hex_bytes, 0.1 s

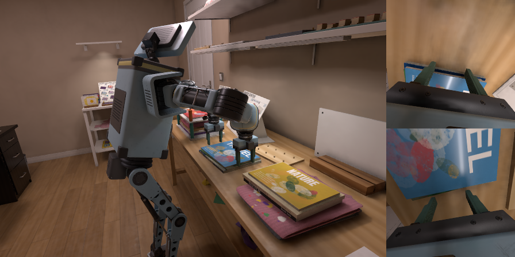R 217 497 954, 0 100 -2, 92 1 39, 70. L 96 498 1241, 0 100 1, 92 0 38, 70. Base. Camera 535, -2 31 95, 100 7 0

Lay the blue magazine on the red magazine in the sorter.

8127FB8078008008005D97E77FC8018008008005C0800800800
